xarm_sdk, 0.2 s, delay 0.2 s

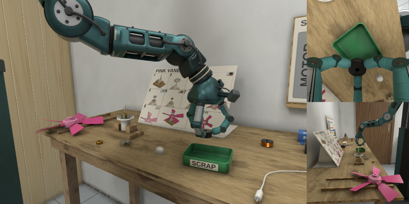R 176 -461 853, 0 0 -100, 11 99 0, 31, tips 0 -24 135, 20 11 136, -21 12 136. Base. Camera -331 -291 1035, 99 -5 -16, -6 -100 -3
arm.set_servo_cartesian([176.5, -460.7, 852.6, 179.8, -0.1, 173.9])
arm.set_gripper_position(177)
arm.move_thumb(0.0, -24.4, 135.1)
arm.move_index(19.6, 11.3, 135.5)
arm.move_middle(-20.8, 12.0, 135.5)
base.move(0.0, 0.0, 0.0)

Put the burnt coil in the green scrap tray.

arm.set_servo_cartesian([174.5, -462.3, 844.3, 180.1, -0.3, 174.1])
arm.set_gripper_position(90)
arm.move_thumb(0.0, -19.2, 132.2)
arm.move_index(10.6, 4.8, 130.3)
arm.move_middle(-11.8, 5.0, 129.5)
base.move(-0.1, 0.0, 0.0)
